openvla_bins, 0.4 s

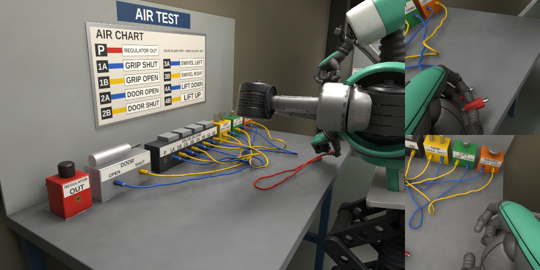R 526 -219 1249, -7 98 -18, -65 9 75, 20, tips 16 22 106, 17 72 108, 6 43 74, -10 40 66, -22 40 59. L 480 77 1103, 38 83 41, 37 26 -89, 2, tips 18 -35 106, 18 -58 108, 7 -45 63, -10 -42 56, -22 -41 51. Base. Camera 404, 0 -96 -27

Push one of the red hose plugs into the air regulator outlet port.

128 128 128 128 128 128 55 128 128 128 128 128 128 128 128 128 128 128 128 128 128 128 95 93 137 124 108 130 1 128 128 128 128 128 128 128 128 128 128 128 128 128 128 128 128 128 128
